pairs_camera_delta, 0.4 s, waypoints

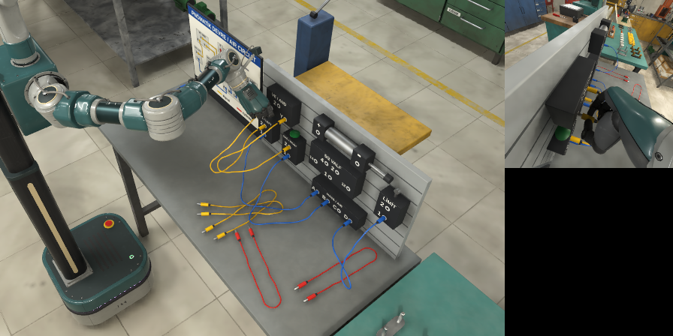R 44 -181 1558, 28 41 87, 57 66 -49, 0, tips 17 35 106, 19 56 108, 7 45 62, -10 43 56, -22 42 51. Base. Camera 1277, 0 -67 -74

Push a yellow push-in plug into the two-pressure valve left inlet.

position x=+9 y=-7 z=+5 rotation rx=-0.2 ry=+2.7 rz=+2.5 grip=-1 thumb thumb_x=+4 thumb_y=+24 thumb_z=-16 index index_x=+5 index_y=-22 index_z=-18 middle middle_x=+0 middle_y=-1 middle_z=+0 ring ring_x=+0 ring_y=+0 ring_z=-1 little little_x=+1 little_y=-1 little_z=+1 | base forward=+0 left=+0 turn_left=+0.0
